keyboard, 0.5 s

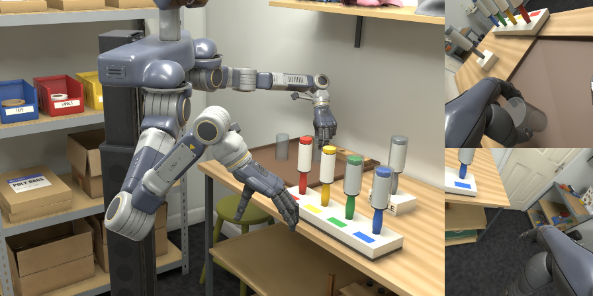R 95 514 978, 0 100 0, 98 0 -19, 96, tips 15 -12 123, 21 106 124, 4 106 125, -13 107 122, -28 104 102. L 381 650 1856, 0 100 0, -12 0 99, 44, tips 15 -16 125, 24 -75 126, 6 -75 125, -10 -40 64, -21 -39 58. Base. Camera 731, 0 34 94, 100 -1 0

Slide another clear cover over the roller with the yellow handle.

L> a6 r62 s46 x15 thumb 0 -1 0 index 0 2 -1 middle 0 2 -1 ring 0 0 -5 little 0 0 -3
